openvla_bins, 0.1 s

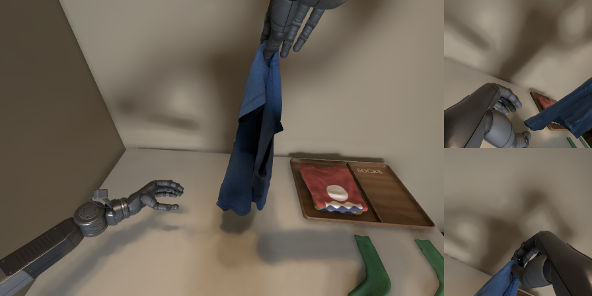R 75 -156 303, -14 42 90, 14 -89 44, 0, tips 16 45 122, 22 59 126, 4 57 124, -12 52 122, -27 54 109. L -139 154 587, 96 25 11, -8 66 -75, 44, tips 15 -17 124, 21 -76 125, 4 -76 125, -12 -77 122, -27 -79 109. Base. Head 6 41. Camera 1491, 0 -75 -66

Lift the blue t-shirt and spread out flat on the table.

128 128 128 128 128 128 0 128 128 128 128 128 128 128 128 128 128 128 128 128 128 128 130 127 127 128 129 127 116 128 128 128 128 128 128 128 128 128 128 128 128 128 128 128 128 128 128 128 128
